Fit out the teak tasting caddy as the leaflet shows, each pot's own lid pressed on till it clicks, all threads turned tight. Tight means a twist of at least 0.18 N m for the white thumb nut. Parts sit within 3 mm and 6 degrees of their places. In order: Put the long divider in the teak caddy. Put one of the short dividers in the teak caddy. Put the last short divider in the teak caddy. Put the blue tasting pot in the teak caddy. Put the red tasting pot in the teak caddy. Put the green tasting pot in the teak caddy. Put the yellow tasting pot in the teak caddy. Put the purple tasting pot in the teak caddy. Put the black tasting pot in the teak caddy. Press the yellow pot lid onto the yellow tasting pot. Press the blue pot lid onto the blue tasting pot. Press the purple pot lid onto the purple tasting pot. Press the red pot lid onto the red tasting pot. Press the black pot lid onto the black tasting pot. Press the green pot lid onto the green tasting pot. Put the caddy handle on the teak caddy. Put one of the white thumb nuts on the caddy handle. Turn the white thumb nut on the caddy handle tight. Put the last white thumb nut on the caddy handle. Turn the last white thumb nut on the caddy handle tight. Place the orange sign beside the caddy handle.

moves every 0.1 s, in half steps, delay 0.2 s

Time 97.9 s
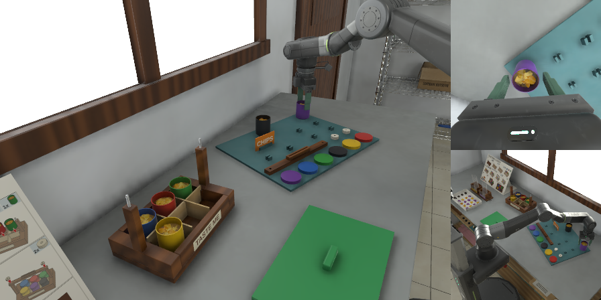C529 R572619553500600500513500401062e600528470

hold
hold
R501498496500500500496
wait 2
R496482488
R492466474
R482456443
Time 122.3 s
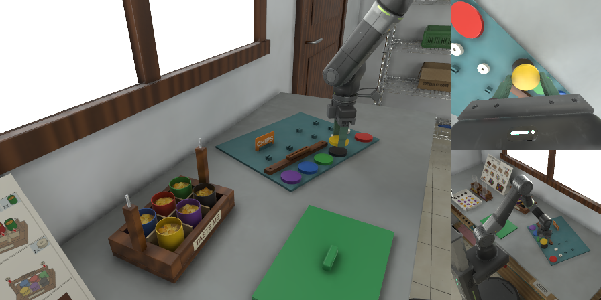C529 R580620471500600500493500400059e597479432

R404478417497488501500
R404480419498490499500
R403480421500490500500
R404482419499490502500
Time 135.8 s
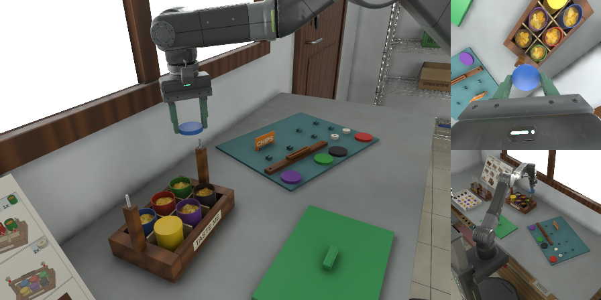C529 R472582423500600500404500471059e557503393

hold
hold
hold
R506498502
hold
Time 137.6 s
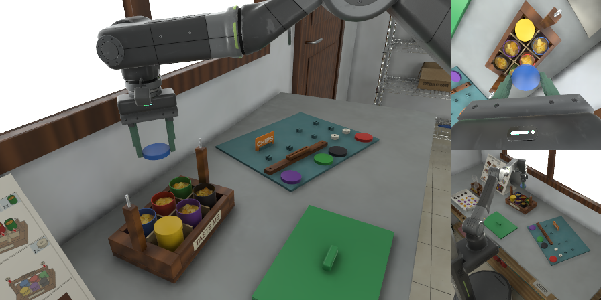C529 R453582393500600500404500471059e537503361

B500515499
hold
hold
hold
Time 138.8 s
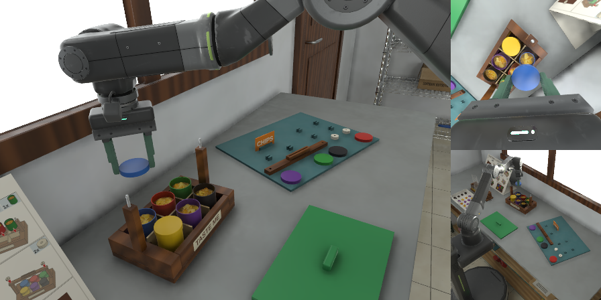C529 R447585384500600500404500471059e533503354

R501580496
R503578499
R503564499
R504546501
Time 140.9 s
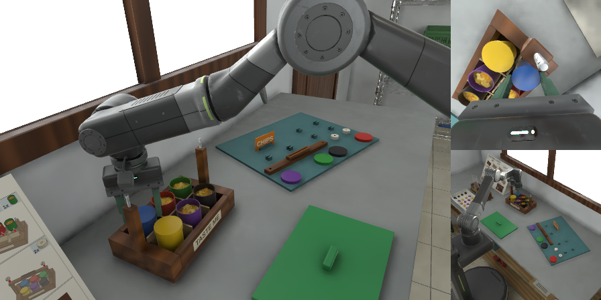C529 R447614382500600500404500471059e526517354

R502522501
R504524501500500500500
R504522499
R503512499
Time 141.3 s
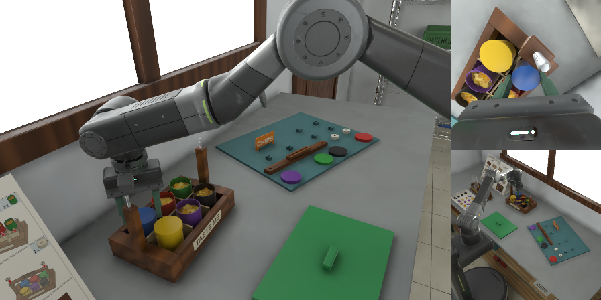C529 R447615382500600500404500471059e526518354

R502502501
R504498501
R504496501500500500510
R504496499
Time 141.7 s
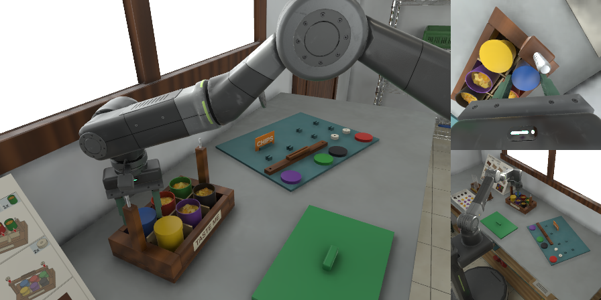C529 R447615382500600500404500471059e526518354

hold
hold
hold
hold
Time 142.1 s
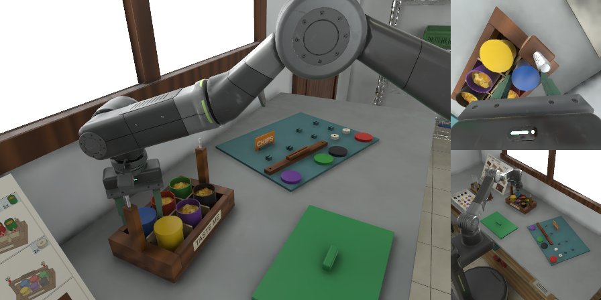C529 R447614382500600500404500471069e526517354

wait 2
R504478501
R511460506499500502500
R533456520
R559466536500500500507
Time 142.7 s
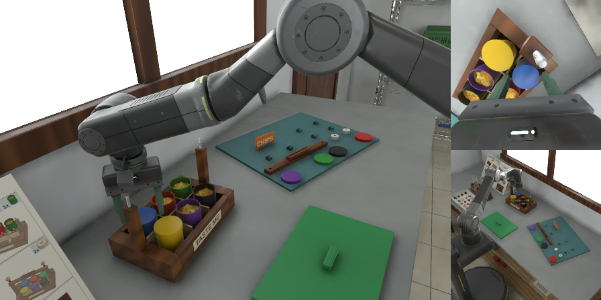C529 R447610383500600500404500471069e528514354

R586476552
R605484563
R615494571
R617502571
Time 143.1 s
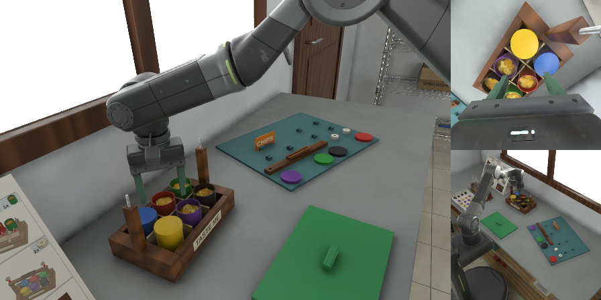C529 R464605393499600500404499471076e537499360

R615508571
R613510570
R613512570
R614516568
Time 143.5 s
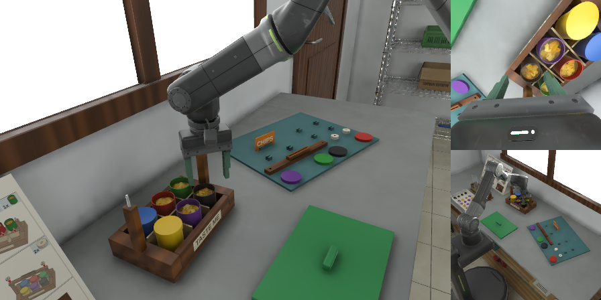C529 R488607409499600500404499471076e548488369

R614520568
R611524569
R611530569
R610534567
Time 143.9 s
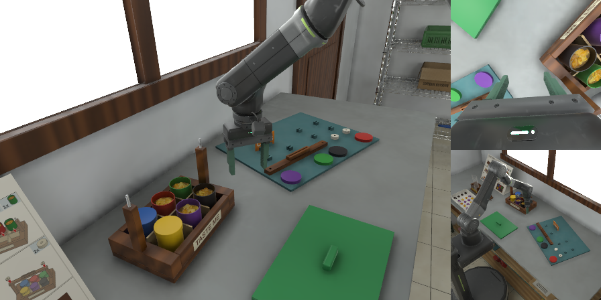C529 R513611424499600500404499471076e557484380

R602540560
R589544553
R563544537
R537538522
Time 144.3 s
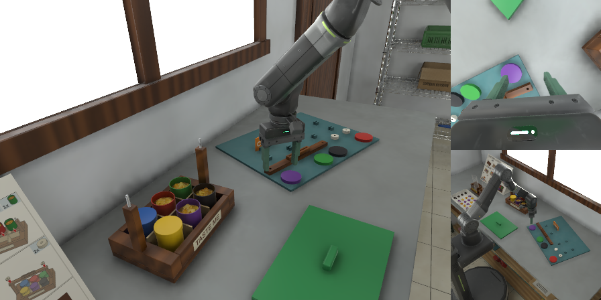C529 R534620437499600500404499471076e563486392

R516524508
hold
hold
hold
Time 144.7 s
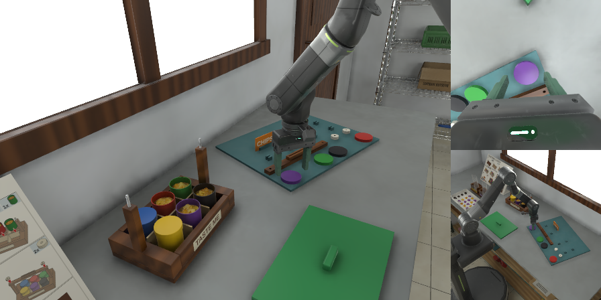C529 R539626441500600500404500471076e564489397

hold
hold
hold
R499498496
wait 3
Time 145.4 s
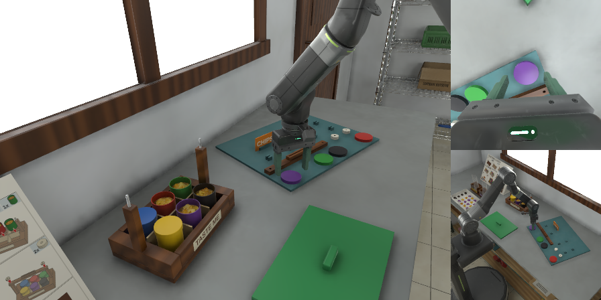C529 R539625440500600500404500471076e563489396

R501508498
R503516499
R503522499
R500522500
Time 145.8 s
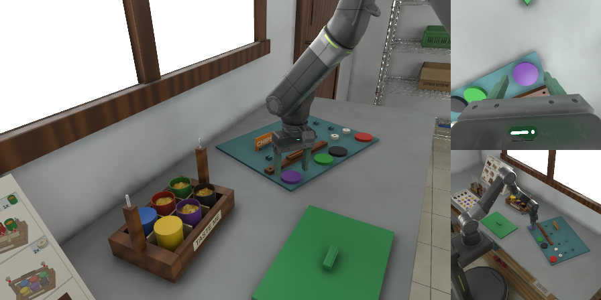C529 R539627440500600500404500471076e563489397

R500516500
R501508498
hold
hold
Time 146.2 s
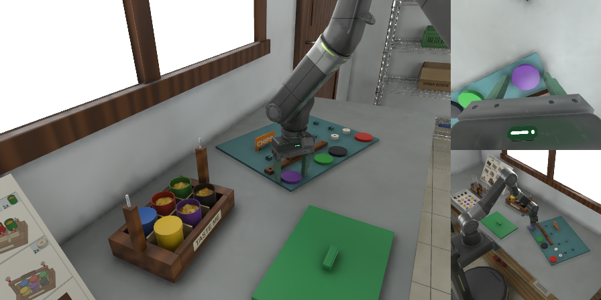C529 R539631440500600500404500471076e561493398

R501498498500500500460
R501498498500500500460
R501498498500500500460
hold
R500498500500500500460
R500500500500500500490
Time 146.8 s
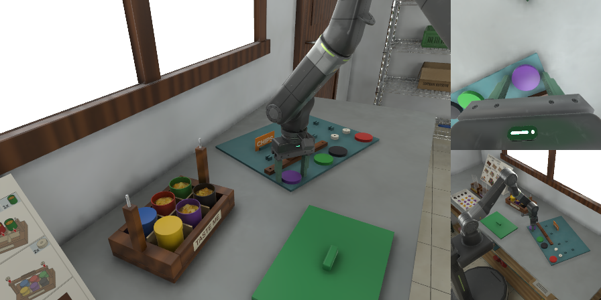C529 R539631440500600500404500471059e561493398

R503500499500500500490
R503498499500500500490
hold
hold
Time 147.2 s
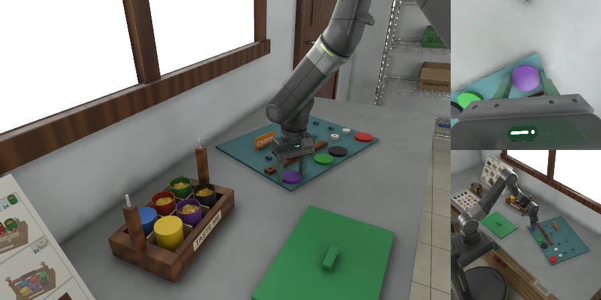C529 R539631440500600500404500471059e561493398

R501500498
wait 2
R496480494
R486460486
R464446470
R442442454
R423446441
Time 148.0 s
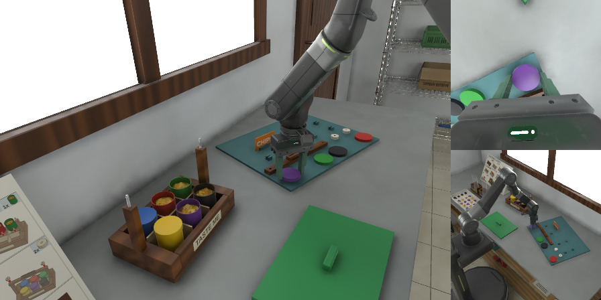C529 R538627439500600500404500471059e562490396

R413452435
R408456431
R408462429
R408468429
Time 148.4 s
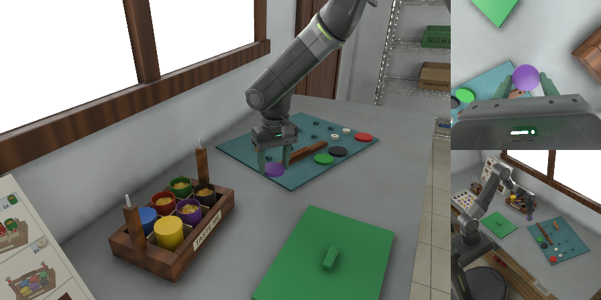C529 R520615426500600500404500471059e557483381

R406470430
R406474430
R407478428
R405484428
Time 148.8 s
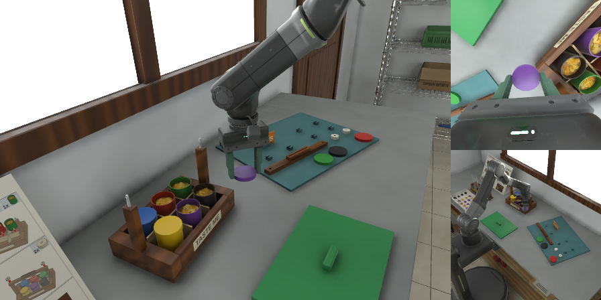C529 R499608411500600500404500471059e551485370

R406488430
R420500439
R437508450
R460520469
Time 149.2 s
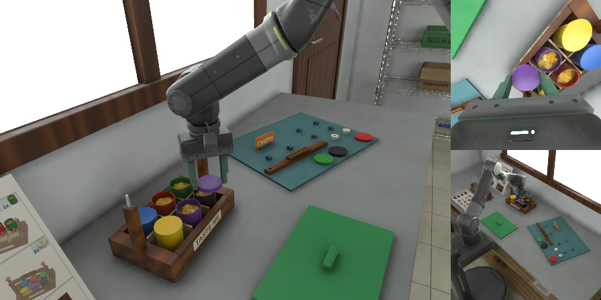C529 R481605397500600500404500471059e545489362

R482526485
R495518496
hold
hold
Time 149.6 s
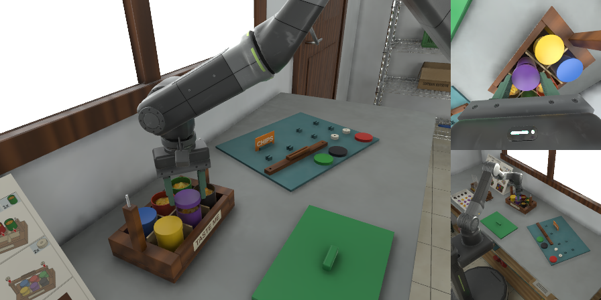C529 R471610389500600500404500471059e538496358

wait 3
R504498501
R505498504
hold
hold
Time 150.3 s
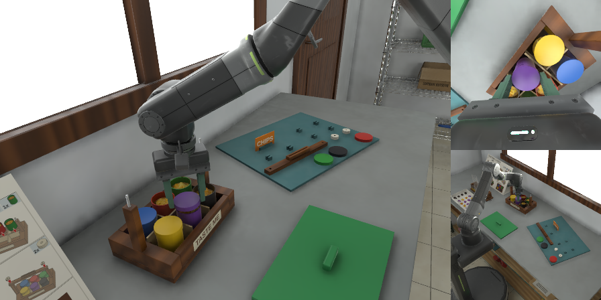C529 R471610390500600500404500471059e538496359

hold
R502502501490500499500
R501508503480500495500
R501510504484498497500
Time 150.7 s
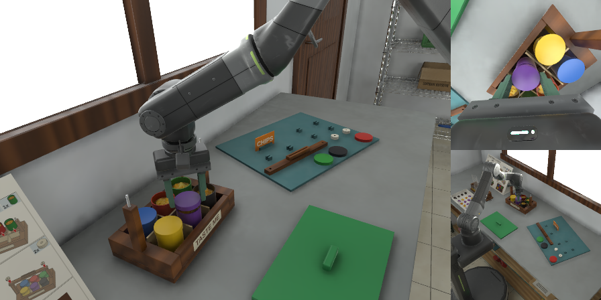C529 R471610390500600497404500471059e538496359

R502508501
R504502495498500499500
R505500493502502501500
R504502495511500504500
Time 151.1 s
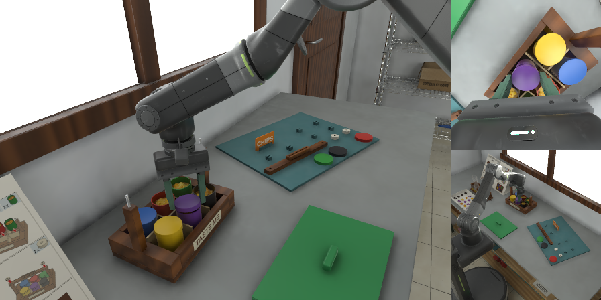C529 R471612390502599490405499470059e537499362

R503504497520500505500
R501504498516500503500
R499506502
R499512504
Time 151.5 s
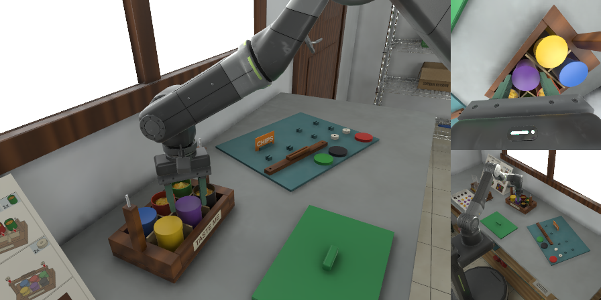C529 R471613389500600500404500471059e537497358

R501516503
R503518499
R503524499
hold
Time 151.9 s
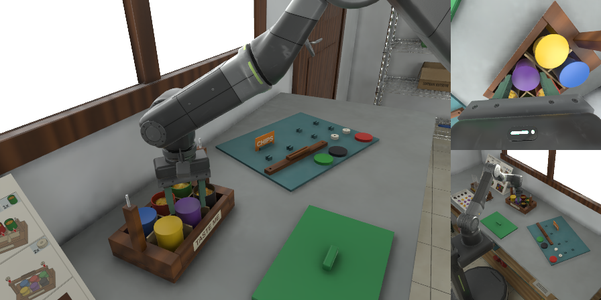C529 R470614390500600500404500470059e537498359

hold
R504512499
R504504499
R503500499
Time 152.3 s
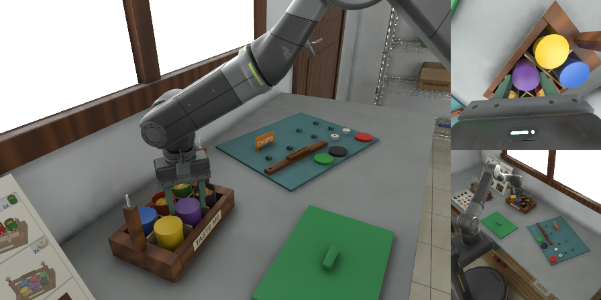C529 R470614389499600500404500470059e537499359

R503498499500500500510
hold
hold
hold
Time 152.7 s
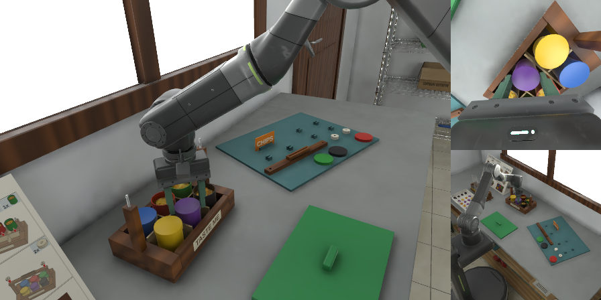C529 R470614389500600500404500471069e537498358

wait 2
R506480502
R512462508
R532460524
R555470541498500499507
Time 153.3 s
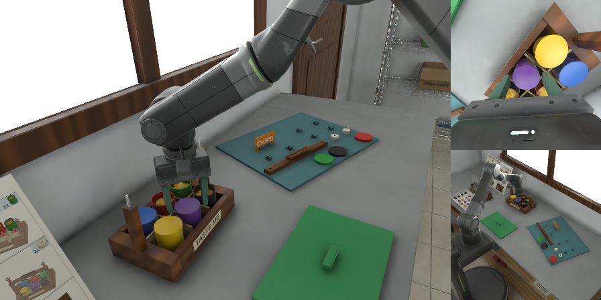C529 R471611390500600500404500470069e539495359

R581480559
R598486571500500500500
R606490578
R605494580
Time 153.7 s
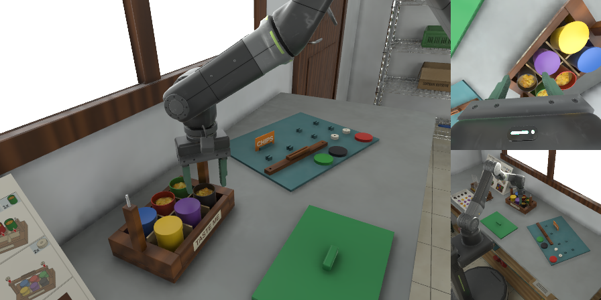C529 R487606402500600500404499470076e547487365

R606500578
R606502578
R606504578
R606506578
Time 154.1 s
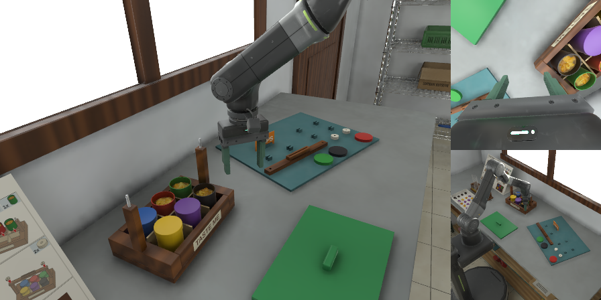C529 R507606417499600500404499470076e555482373

R606506578
R604506577
R605508576
R605510576
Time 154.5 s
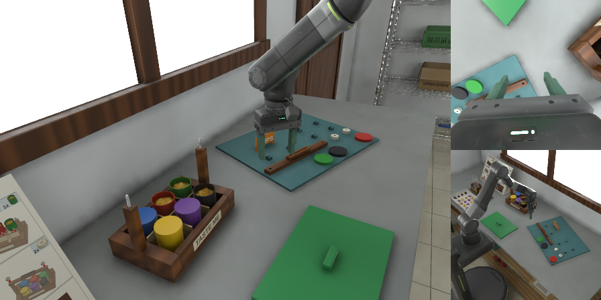C529 R529607434499600500404499470076e565479384

R604512577
R604512577
R604512577
R605514576
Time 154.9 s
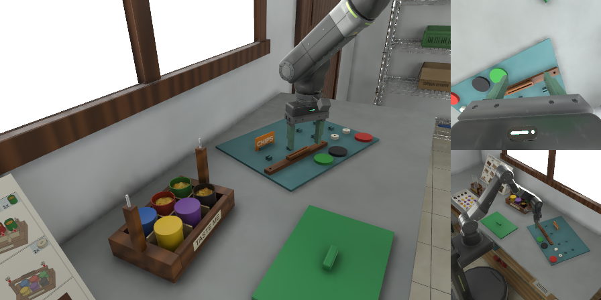C529 R555610453499600499404499470076e578480399

R603514575
R603516575
R603518575
R603518575
